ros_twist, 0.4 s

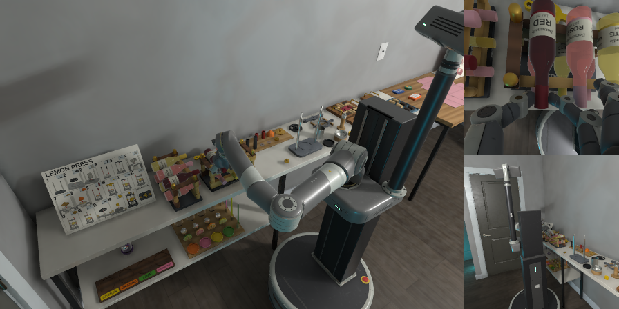R 400 -422 944, -14 -42 -90, -99 1 15, 16, tips 0 -21 174, 30 95 176, 0 18 177, -30 95 176. Base. Camera 911 565 1906, -39 -68 -62, -86 50 -1

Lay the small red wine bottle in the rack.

twist: {linear: {x: 0.001, y: -0.003, z: 0.000}, angular: {x: 0.00, y: 0.00, z: 0.00}}
gripper: {position: 0.022}
thumb: {thumb_x: 0.000, thumb_y: -0.073, thumb_z: 0.031}
index: {index_x: 0.000, index_y: 0.000, index_z: 0.000}
middle: {middle_x: 0.000, middle_y: 0.104, middle_z: 0.052}
ring: {ring_x: 0.000, ring_y: 0.000, ring_z: 0.000}
cmd_vel: {linear: {x: 0.000, y: 0.000}, angular: {z: 0.000}}
